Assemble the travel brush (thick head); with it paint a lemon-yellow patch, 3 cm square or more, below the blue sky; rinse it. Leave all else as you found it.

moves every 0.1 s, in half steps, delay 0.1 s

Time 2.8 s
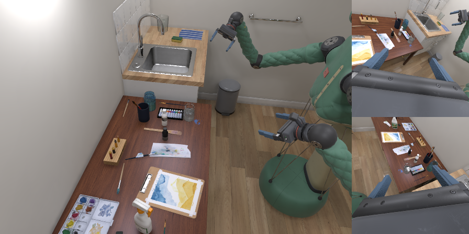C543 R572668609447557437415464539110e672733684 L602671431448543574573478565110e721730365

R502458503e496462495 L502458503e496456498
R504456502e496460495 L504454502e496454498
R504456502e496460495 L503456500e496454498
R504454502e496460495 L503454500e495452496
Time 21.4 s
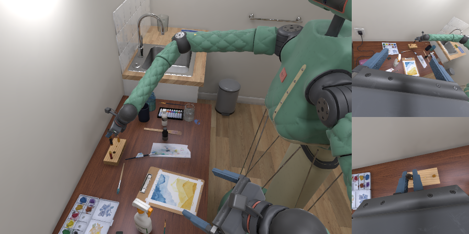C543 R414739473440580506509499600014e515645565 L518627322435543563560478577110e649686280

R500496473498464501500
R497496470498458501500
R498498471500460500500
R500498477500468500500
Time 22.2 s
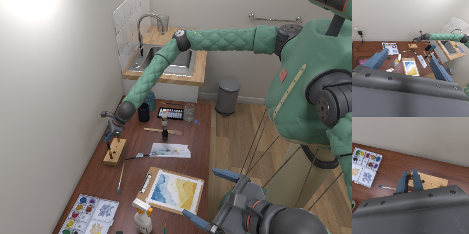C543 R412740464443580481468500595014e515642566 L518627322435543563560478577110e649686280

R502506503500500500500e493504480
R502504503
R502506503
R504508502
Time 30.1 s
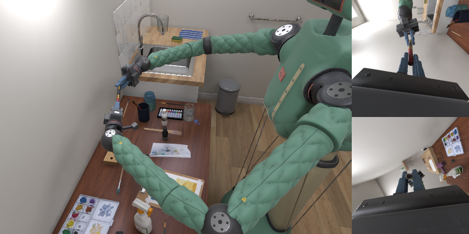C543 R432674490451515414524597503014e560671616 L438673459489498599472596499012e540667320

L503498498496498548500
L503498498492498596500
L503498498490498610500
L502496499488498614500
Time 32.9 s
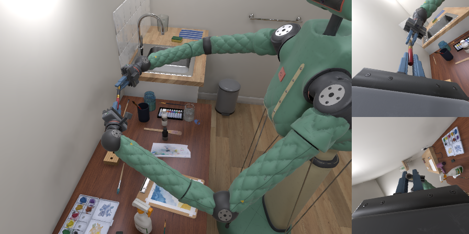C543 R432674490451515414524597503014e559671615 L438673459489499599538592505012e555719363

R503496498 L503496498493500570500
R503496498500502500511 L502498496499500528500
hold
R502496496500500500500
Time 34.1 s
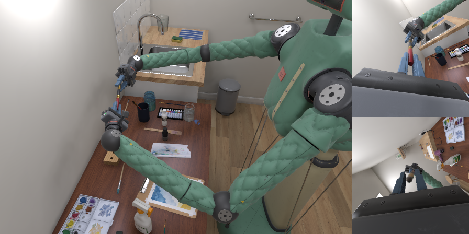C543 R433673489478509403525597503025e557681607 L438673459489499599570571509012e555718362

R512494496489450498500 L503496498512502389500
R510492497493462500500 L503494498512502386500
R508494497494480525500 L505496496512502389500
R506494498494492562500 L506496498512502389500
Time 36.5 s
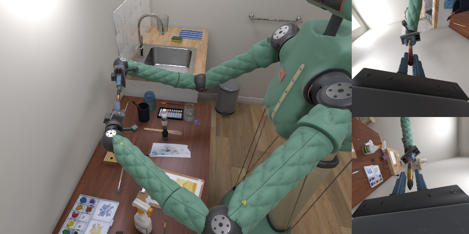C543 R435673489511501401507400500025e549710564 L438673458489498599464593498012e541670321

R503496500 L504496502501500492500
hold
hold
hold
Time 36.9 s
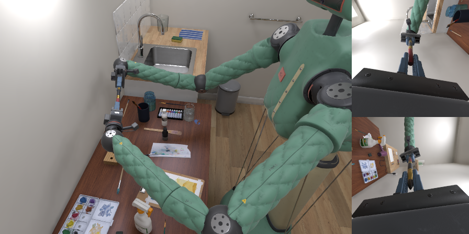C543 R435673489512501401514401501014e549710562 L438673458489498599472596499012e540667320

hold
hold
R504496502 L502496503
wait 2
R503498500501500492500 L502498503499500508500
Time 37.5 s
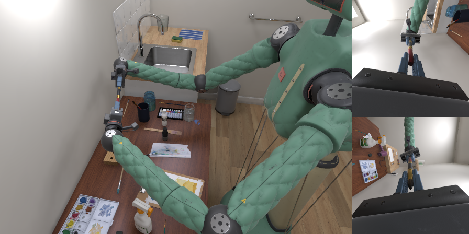C543 R435673489511501401514401501014e549710563 L438673459489498599472596499012e540667320

R503498500505500454500 L503496500496500548500
R503496500510500410500 L504496502492498589500
R503496500513500390500 L502496503490498610500
R503496500513502388500 L502498503490498613500e508568541
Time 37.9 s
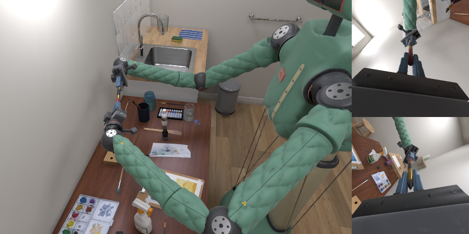C543 R435673489512501401469405495014e549709566 L438673459489498599433574494012e542672322

R503498500512502386500 L503498500489498616500
R503496500512502386500 L503498500489498616500
R502496499512502389500 L503496500490498613500
R503496500512500386500 L503498500490498613500
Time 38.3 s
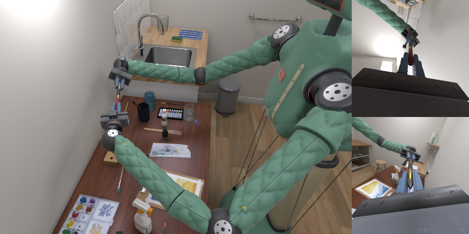C543 R435673489511501401408462489014e548704574 L438673459489498599401496489012e545684327

R503496500512500386500 L503498500490498613500
R503496500513500388500 L503496500488498614500
R504498499513500388500 L503496500488498611500
R503496498514502385500 L503496500488500614500e505548556
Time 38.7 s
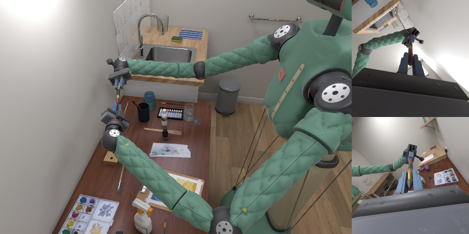C543 R435673489512501401416554491014e547696583 L438673459489499599446416493012e549697335

R502496499514502385500 L503496500489500616500
R503496500513500388500 L504498502491500614500
R503496498513500390500 L504496499491500612500
R502496499513502390500 L504496499488498611500
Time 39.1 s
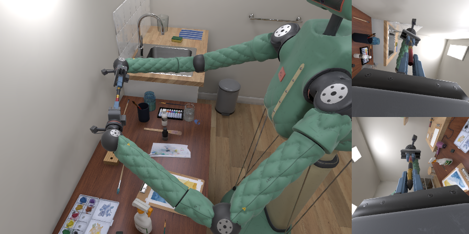C543 R435673489512501401476597498014e547690588 L438673459489499599518402501012e551704342

R503496498513502388500 L504496499490498613500
R503496498515502386500 L504496499490500613500
R503498498515500386500 L502496499490500613500
R500498497515500386500 L502496499489500616500
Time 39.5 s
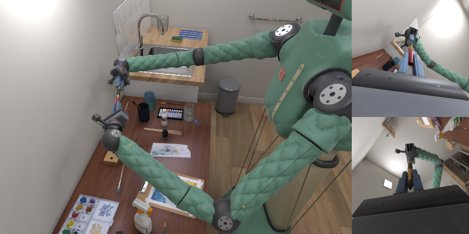C543 R435673489512501401558581507014e545681595 L438673459489499599586449509012e553711350

R502498496513500388500 L503496498490498613500
R503496498513502388500 L503496498491498614500
R503496498513502388500 L503494498491500614500
R503496498515500386500 L503496498491500614500e497516550
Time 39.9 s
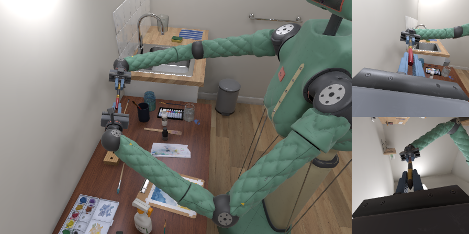C543 R435673489512500401599499512014e543669600 L438673459489499599590542510012e555717358

R502498496514500389500 L503496498490498610500
R502498496512502393500 L503496498490498607500
R503496498514502392500 L503494498490498610500
R503496498514502395500 L502496499490498607500
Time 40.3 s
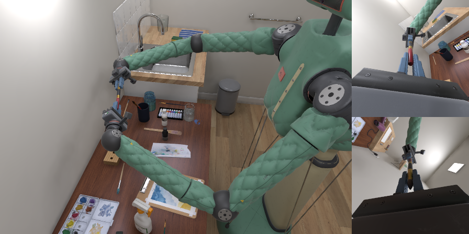C543 R435673489512501401573433508014e541662602 L438673459489499599540592505012e556719363

R503496498509502428500 L502496499495500574500
R503498498504500472511 L503496498499500528500
L503496498
R502496496
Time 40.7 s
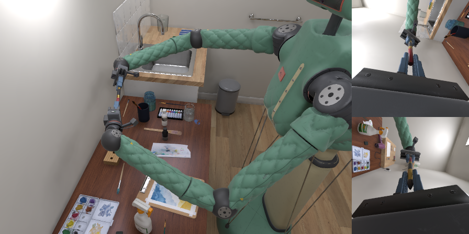C543 R435673489512501401538408503015e540655604 L438673459489499599497600501012e556721367

hold
R503496498498500504500 L503496498500500497500
R503496498496500538500 L503496498502500463500e489494508
R503498498492500579500 L503496498508500421500
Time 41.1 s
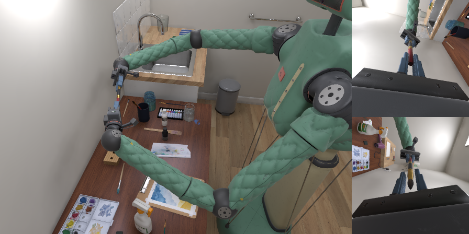C543 R435673489512501401549413505025e540656604 L438673459489499599509600502012e556721367

R503498498490500603500 L502496499510502397500
R503496498488498607500 L502498496511502394500
R503496498489498608500 L502498496511502392500
R502498496489500606500 L502496496512500393500
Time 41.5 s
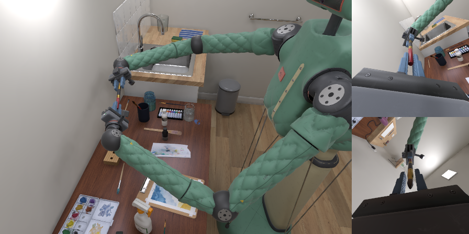C543 R435673489512501401593464511025e542664602 L438674459489499599570571508012e555719363

R503496498487500610500 L503494498511502392500
R503496498487498612500 L503496498512502389500
R503496498488498611500 L503498498510502387500e484478485
R503496498488498614500 L502498496512502386500
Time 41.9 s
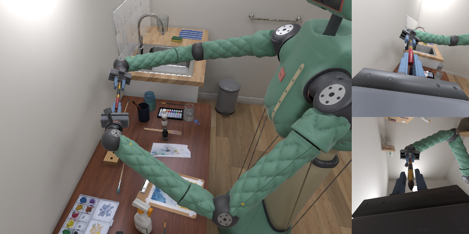C543 R435673489512501401589545511025e544674598 L438674459489499599599496511012e554715356

R503498498488500614500 L503494498512502386500
R503498498487500612500 L503496498510502387500
R502496496486498615500 L503496498510502387500
R503496498486498615500 L502496496512502386500
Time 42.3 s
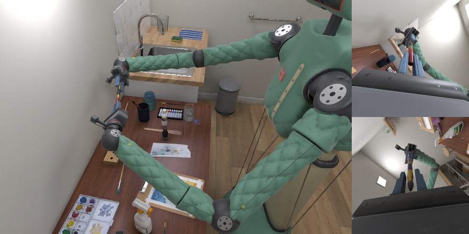C543 R435673489512501401524597504025e546683593 L438673459490499599562422505012e553710349

R503496498488498614500 L503496498512502386500
R503496498488500614500 L503498498511502384500
R502494496487500612500 L503496498509502388500e480466483
R503498498488498614500 L503496498510502387500
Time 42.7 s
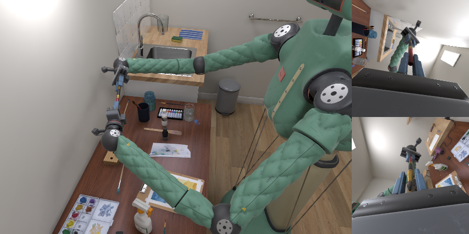C543 R435673489511501401434574493025e547694585 L438673459489499599470405495012e550701339

R502496499487498612500 L502496499510502387500
R502498499487498612500 L502496499512502386500
R503496498488498611500 L503498498512502389500
R503496498487498612500 L503496498512502389500
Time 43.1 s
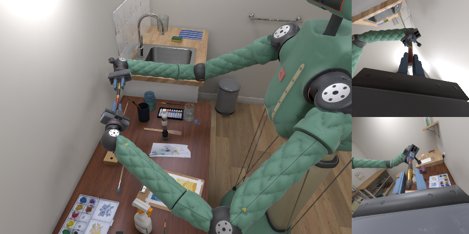C543 R435673489512501401401499488025e548701577 L438673459489498599409460489012e547692332

R504496499486500615500 L503496498510502387500
R503496498487500612500 L503496500509502388500
R503496500488498614500 L502496499510502387500
R503496500488498614500 L503496500512502386500
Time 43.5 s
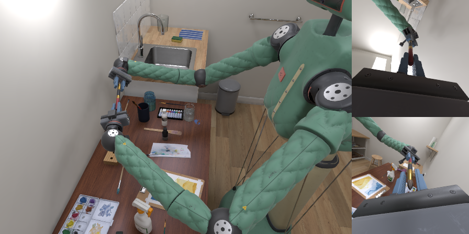C543 R435673488512501401429430491025e549706571 L438673459489499599406534490012e545683326

R503496500490498613500 L503498500510502387500e478458497
R503498498488498614500 L503496500512502386500
R503498500489498588475 L503496500510502413500
R503498500494500542500 L502496499504502459500
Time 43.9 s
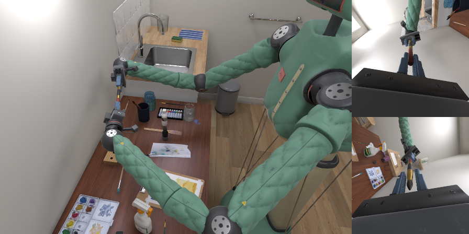C543 R435673488512501401504400499025e548710563 L438674459489498599463593497012e541672322

hold
L504496502500500500500
hold
hold
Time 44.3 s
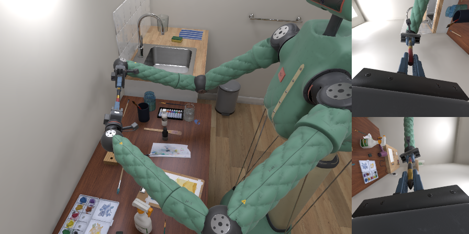C543 R435673488512501401514401501014e548711562 L438673459489498599472596499012e541669321

L503496500
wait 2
R503496500505502454500 L504496502496500548500
R503496500512502406500 L504496502491498594500
R503496500513502390500 L504498502490498613500
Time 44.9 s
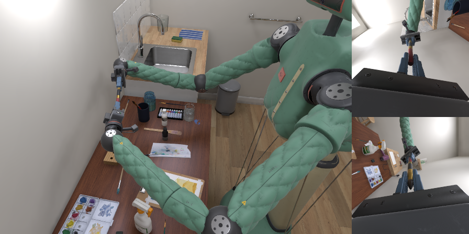C543 R435673488512501401479402496014e548709565 L438673459489498599441581495012e542673322

R503496500512502386500 L502496503489498616500
R503498500512502389500 L502498503488498611500
R503496500512500386500 L503498500490498613500e508562547
R502496499512500386500 L503498500491498614500
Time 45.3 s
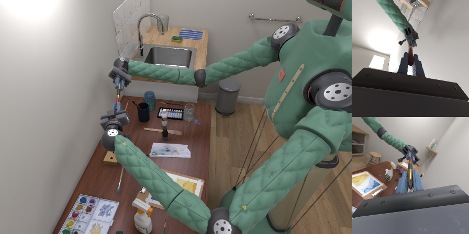C543 R435673488511501401418443490014e548706571 L438673459489499599402518490012e544682326

R503496500512502389500 L503498500490498610500
R503498500513502388500 L503498500488498611500
R504496499514500385500 L503496500489498616500
R503496500512500386500 L503496500489498616500
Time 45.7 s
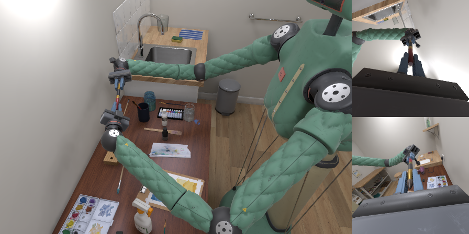C543 R435673488511501401407536490014e548698581 L438673459489498599430429491012e548696334

R503496500512500389500 L503496500488498611500
R503496498513500388500 L503496500488498614500
R503498498513502388500 L503498500490500613500e503542558
R503496498513502388500 L504498499490500613500
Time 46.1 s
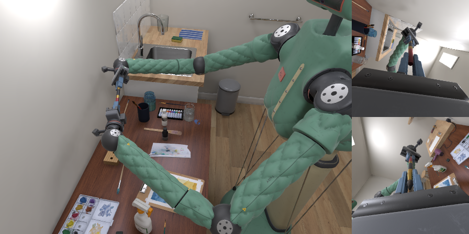C543 R435673488512501401456589495014e547692586 L438673459489499599497400498012e550702340

R502496499513500388500 L503496500490498613500
R502496499513500388500 L503494500490498613500
R503498498514502389500 L504496499488500611500
R503496498514502389500 L503496498490500613500
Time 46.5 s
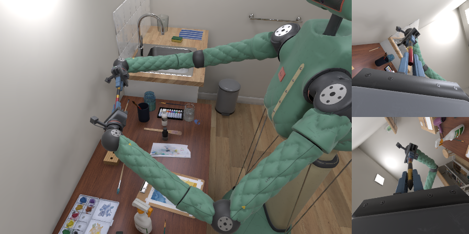C543 R435673489512500401548588506014e545682594 L438673459489499599579440508012e553711350

R503496498515502386500 L503496498489500616500
R503498498513500388500 L503498498490498613500
R502496496514500385500 L503496498491498614500e498520551
R502496496514500389500 L503496498490500613500
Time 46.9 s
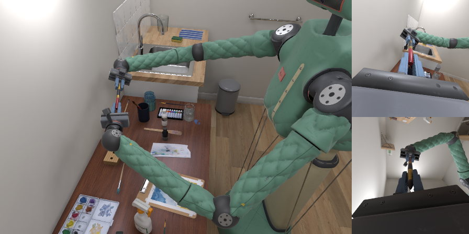C543 R435673488512501401595530511014e544674598 L438674459489499599599511511012e554715355

R503496498512502393500 L502496499490498610500
R503498498511502392500 L503496500490498610500
R502496496512500393500 L503494498489498606500
R502496496514500392500 L503494498490498610500e494508542
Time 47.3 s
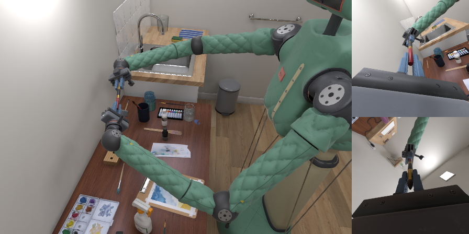C543 R435673488512500401586450510014e542665602 L438673459489499599558581507012e555719362

R502496496513502398500 L503496498491500604500
R503498498510502423500 L502498499494500575500
R503496498504500469511 L502496499498500531500
L503496498
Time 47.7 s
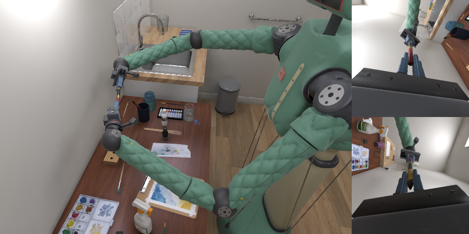C543 R435673488512501401539408504014e540656603 L438673459489499599499600501012e556721368

hold
hold
hold
R503496498497500532500 L503498498503500468500
R503496498492500576500 L503498498508502424500
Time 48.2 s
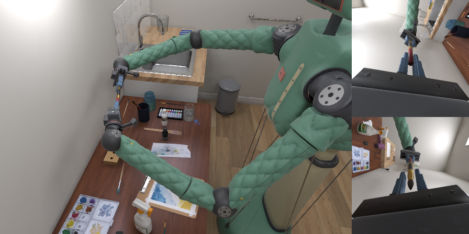C543 R435673488512501401539408504025e540656603 L438673459489498599497600501012e556721368

R503498498488500601500 L503496498510502400500e486486491
R502498499488498607500 L502496496511502394500
R502498499489498608500 L503496498511502392500
R503496498488500611500 L502496496510500390500
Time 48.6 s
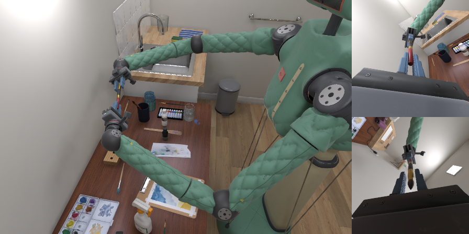C543 R435673488512501401588453510025e542664602 L438673459490499599561579508012e556719364

R505496496488500611500 L503496498510500390500
R503496498488498614500 L502496496512502386500
R503496498487498612500 L503496498513502388500e484480489
R502498496486498615500 L500496497512502386500
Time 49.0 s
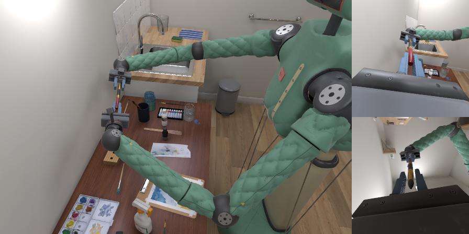C543 R435673488512502401593535512025e544674598 L438673459489499599599507511012e554715356

R503498498488500611500 L502496499512502389500
R503496498488500611500 L503496498512502389500
R503496498487498612500 L505496496510502387500
R503496498487498612500 L503496498510502390500
